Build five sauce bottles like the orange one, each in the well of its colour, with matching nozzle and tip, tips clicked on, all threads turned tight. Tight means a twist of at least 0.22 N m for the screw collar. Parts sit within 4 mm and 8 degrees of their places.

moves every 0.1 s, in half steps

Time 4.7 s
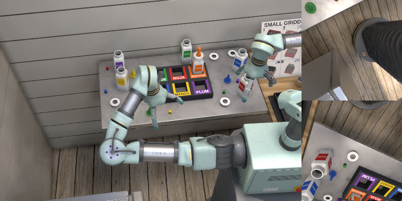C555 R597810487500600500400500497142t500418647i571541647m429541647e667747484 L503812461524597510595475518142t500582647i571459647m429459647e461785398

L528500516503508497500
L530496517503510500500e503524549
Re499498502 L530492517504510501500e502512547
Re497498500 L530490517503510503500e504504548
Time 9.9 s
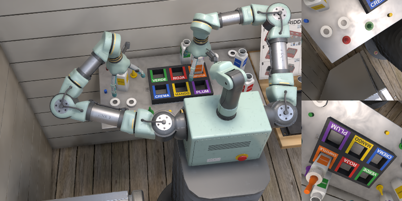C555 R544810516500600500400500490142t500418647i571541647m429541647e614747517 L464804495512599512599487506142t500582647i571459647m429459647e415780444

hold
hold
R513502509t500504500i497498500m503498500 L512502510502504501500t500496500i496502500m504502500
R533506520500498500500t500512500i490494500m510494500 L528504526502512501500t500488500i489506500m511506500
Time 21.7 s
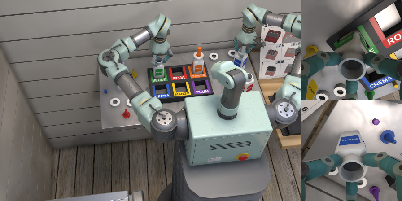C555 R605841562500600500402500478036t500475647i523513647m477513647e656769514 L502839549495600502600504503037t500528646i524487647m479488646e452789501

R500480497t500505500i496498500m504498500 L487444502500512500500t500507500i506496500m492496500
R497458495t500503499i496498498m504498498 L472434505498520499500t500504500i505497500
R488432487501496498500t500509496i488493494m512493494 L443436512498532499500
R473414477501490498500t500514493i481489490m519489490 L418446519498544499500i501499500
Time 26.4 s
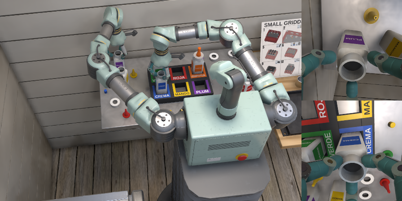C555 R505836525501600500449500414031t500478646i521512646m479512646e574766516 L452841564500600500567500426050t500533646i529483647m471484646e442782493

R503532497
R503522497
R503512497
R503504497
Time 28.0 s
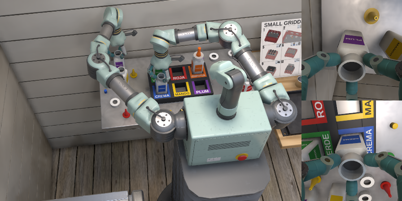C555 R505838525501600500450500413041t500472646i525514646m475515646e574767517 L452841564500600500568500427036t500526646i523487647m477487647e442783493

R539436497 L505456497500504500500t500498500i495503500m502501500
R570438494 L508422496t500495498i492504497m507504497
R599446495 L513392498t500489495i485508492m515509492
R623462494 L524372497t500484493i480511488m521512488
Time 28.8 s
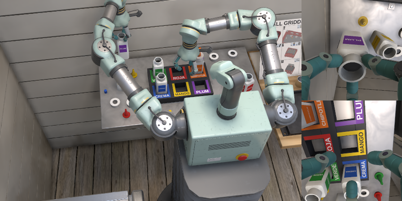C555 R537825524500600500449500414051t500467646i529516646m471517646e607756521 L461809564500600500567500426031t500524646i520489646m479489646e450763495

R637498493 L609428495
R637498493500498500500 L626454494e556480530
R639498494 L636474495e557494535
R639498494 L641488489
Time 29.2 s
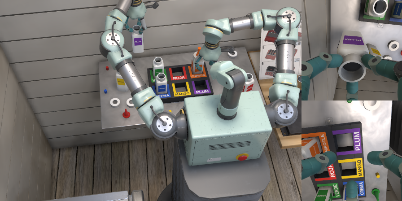C555 R560825524500600501450500413051t500467646i529516646m471517646e630755519 L481800563500600500567500426031t500524646i520489646m479489646e458758498

R639498494 L643496483
R638500492 L641500473
R637502493 L639502463
R634506493 L634502451500498500500
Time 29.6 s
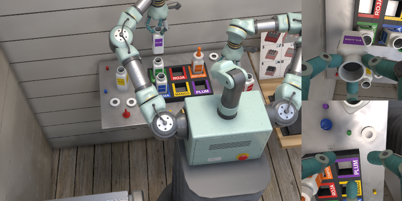C555 R584825523500600500450500413051t500467646i529516646m471517646e653756512 L505800560500600500567500426031t500524646i520489646m479489646e467757503

R626512494 L630500440
R606520493 L625500430e543516523
R582524493 L620502424i482511491e543520523
R548524496 L614510418e543524523
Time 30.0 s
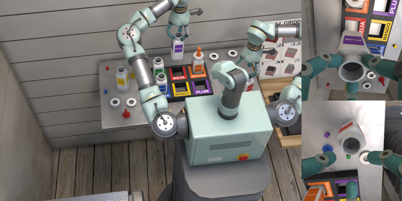C555 R603828523499600500450500413051t500467646i529516646m471517646e670761502 L527800550499600500567501426031t500524646i520489646m479489646e474759506

R523518498 L608518416
R507510498 L601534418
L593552424
L577574437
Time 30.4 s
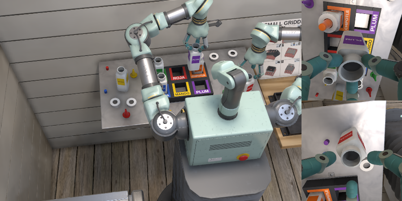C555 R607831523500600500450500413051t500467646i529516646m471517646e672763500 L545806536499600500567501426031t500524646i520489646m479488646e482764511

L557590451
L534594469
L517584483e505572515
L506560490e502554510
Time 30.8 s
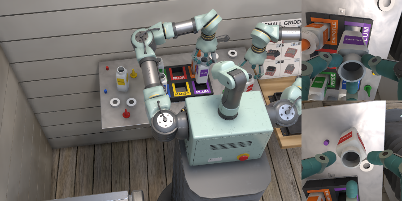C555 R607831523500600500450500413051t500467646i529516646m471517646e672763500 L553821530499600500567500426031t500524646i520489646m479488646e486775515

L500538494e500536506
L498516496e500518503
hold
hold
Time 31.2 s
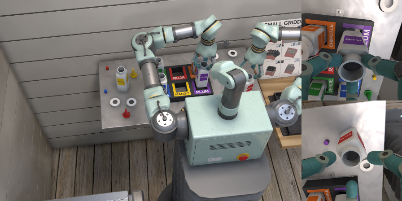C555 R607831523500600500450500413051t500467646i529516646m471517646e672763500 L554826530500600500567500426031t500524646i520489646m479488646e486780515

hold
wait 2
R496498499 L497498497
R493498499 L494498498
hold
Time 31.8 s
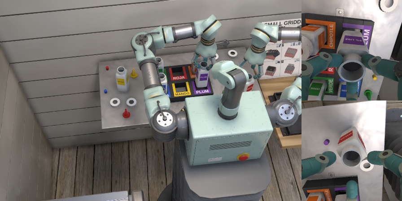C555 R606831523500600500450500413051t500467646i529516646m471517646e672763500 L553826530500600500568500426031t500524646i520489646m479488646e486780515

R494496498 L494498498
hold
hold
hold
R498506496 L500500497
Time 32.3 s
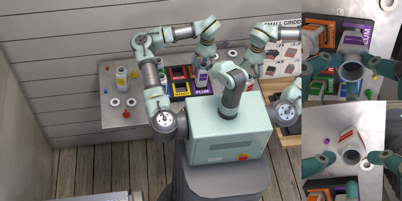C555 R606831523500600500450500413051t500467646i529516646m471517646e672763501 L553826530500600500567500426031t500524646i520489646m479488646e485780515

R498516496 L498506499501500498500
R498530496e496510507 L498512499
R498538499e497516510 L498518499
R498538499 L500526497
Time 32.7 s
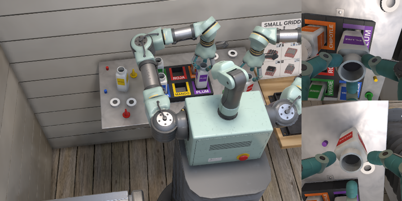C555 R606837523500600500450500413051t500467646i529516646m471517646e671764501 L553829530500600500568500426031t500524646i520489646m479488646e485782515

R497532497 L500532497
R498522496 L498538496
R498512496500500500500 L497540497t500485493i481509490m519510490
L497536497
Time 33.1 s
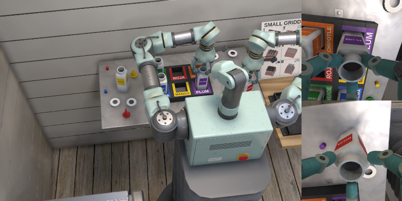C555 R606841523500600500450500413051t500467646i529516646m471517646e671767503 L553836530500600500567500426031t500524646i520488646m479488646e485786516

L497532497
R498498499 L497522497
L497512497
hold
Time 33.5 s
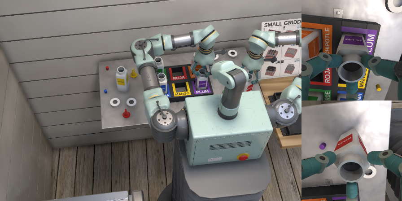C555 R606841523500600500450500413051t500467646i529516646m471517646e671767503 L553840530500600500567500426031t500523645i520488646m479488646e485789516

L500500497
hold
Li482511491
hold
L497500497
Rt500504500i496498500m504498500 Lt500492497i490505496m510505496
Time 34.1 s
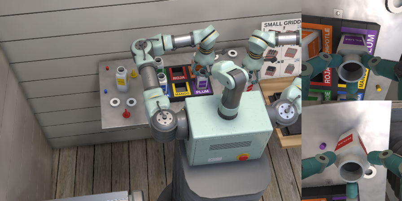C555 R606841523500600500450500413051t500467646i529516646m471517646e671767503 L553840530500600500567500426031t500523645i520488646m479488646e485789516

Lt500499500i499500500m500501500
R497496497500502500500t500504500m504498500 Lt500501500i501499500m499499500
Rt500504500i496498500m504498500 L497500497498502499500t500503500i502499500m498499500
Rt500504500m504498500 L497492497t500504500i503498500m497498500
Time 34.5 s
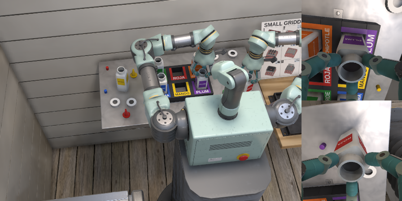C555 R606841523500600500450500414041t500471646i525514646m476514646e671767503 L553840530500600500567500426036t500526646i522487646m477487646e485789516

R498498499500502500500t500504500i497498500m504498500 L497476497500500500500t500507500i506496500m494497500
Rt500504500i497498500m504498500 L487462494i506496500m495497500
R498498496500502500500t500502500i497498500m504497500 L471456488
R498488496t500502499i497498499m503497499 L440456481i502499500e445484485
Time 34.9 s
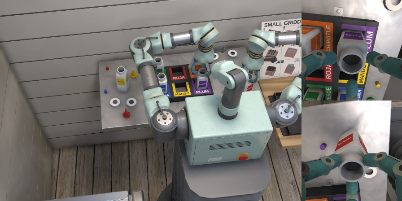C555 R606841523500600500449500414035t500475647i523513647m479513647e671767503 L551835530500600500567500426049t500532646i528483646m472484646e483786515

R497474495500498500500t500508496i489494495m511493494 L411462472t500501500i501500500e417488474
R485460490t500515494i482490491m518489490 L388470468
R468454478t500516493i481489490m519489489 L376478463m500499500
R444454458500502500500m518490491 L371484464
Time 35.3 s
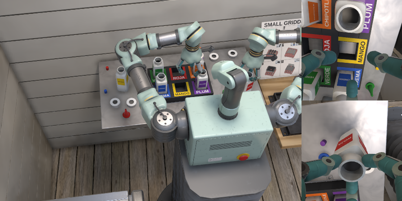C555 R604836522500600500449500414031t500476646i521512646m480512645e670764502 L535830525501600501567500426050t500533646i529483646m471484646e467784509

R421458441500506500500 L368488464
R403466426500510500500 L367488471e389496427
R394474418500512500500m517489491 L368490479e394498421
R390480417500514500500 L367490492e402498417
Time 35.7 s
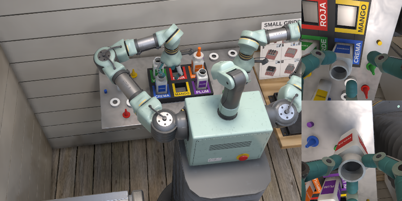C555 R589830511500600500445500416031t500476646i521512646m481512645e658759509 L512828520501600500567500426050t500533646i529483646m471483646e447783497

R387482420500514500500 L369490506
R385484426500514500500e359476548 L371490519
R380484435499514502500e354480539 L373490532
R382482450499514502500 L376490541
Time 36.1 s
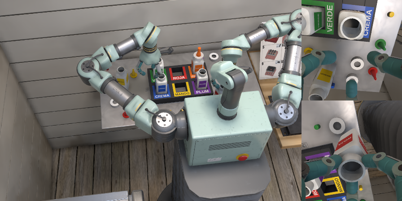C555 R569827498500600501439501421031t500476646i521512646m481512645e635755518 L490827523501600500567499426050t500533646i529483646m471483646e433781483

R384482470499512502500 L378492548
R393482493499512502500 L382496549
R401482518499512502500 L386502550
R410480544499512502500 L399508545
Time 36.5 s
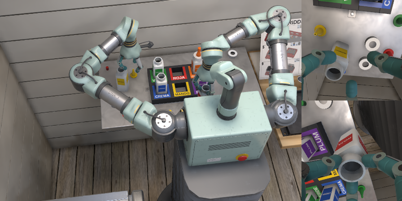C555 R550825496500600500433500426031t500476646i521512645m481512645e614753520 L469827532501600500567499426050t500533646i529483646m471483646e428780475

R419480570500512500500 L419516536
R429480592502512501500 L445520524
R441482610502514501500 L470520514
R453484620502514501500 L488514505
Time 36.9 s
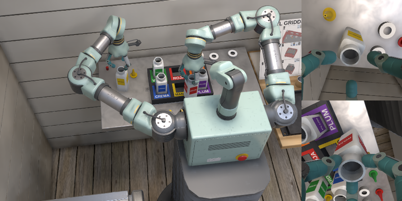C555 R536822510500600499428500431031t500476646i521512645m481512645e605753520 L457830537501600500567499426050t500533646i529483646m471483646e427780474

R462484628502514501500
R468486630502512501500
R471490633502512501500 L503496497
R473496627502512501500
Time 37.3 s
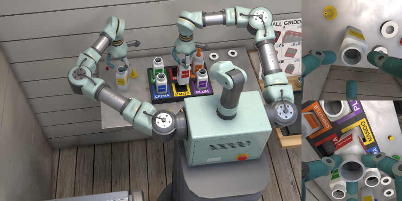C555 R530820532500600499423500437031t500476646i521512645m481512645e599754520 L457832537500600500567500426050t500533646i529483646m471483646e427781474

R475504616502510501500
R482514592503508500500
R488528563503506500500
R496532536
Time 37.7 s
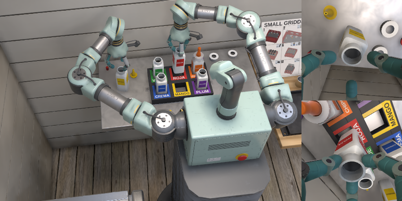C555 R526822550500600499419500441031t500476646i521512645m480512645e590759520 L456832537500600500567500426050t500533646i529483646m471483646e427781474

R498528514
R502516504
hold
hold
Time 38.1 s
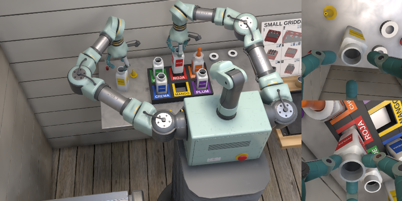C555 R525826552500600500419500441031t500476646i521512645m480512645e589762520 L457831537500600500567500426050t500533646i529483646m471483646e427781474

hold
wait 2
R505498497 L505498497
R510498495 L507496498
L507496498
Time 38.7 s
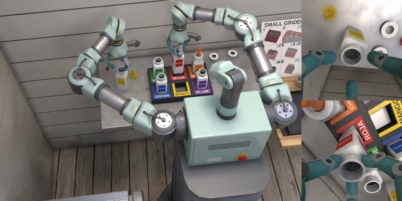C555 R526826552500600500419500441031t500476646i521512645m481512645e589762521 L457832537500600500567500426050t500533646i529483646m471483646e427781474

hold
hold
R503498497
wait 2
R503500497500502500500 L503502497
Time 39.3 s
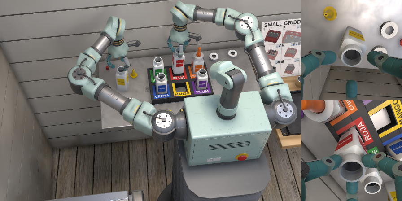C555 R526826552500600500419500441031t500476646i521512645m481512645e590762521 L457831537500600500567500426050t500533646i529483646m471483646e427781474

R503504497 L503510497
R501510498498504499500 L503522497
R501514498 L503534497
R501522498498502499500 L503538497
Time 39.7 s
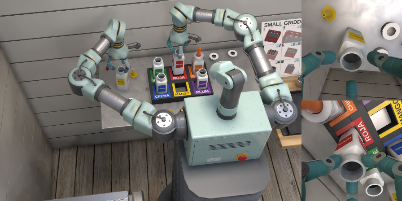C555 R526829552501600499418500443031t500476646i521512645m481512645e589763521 L457836537500600500567500426050t500533646i529483646m471483646e426783474

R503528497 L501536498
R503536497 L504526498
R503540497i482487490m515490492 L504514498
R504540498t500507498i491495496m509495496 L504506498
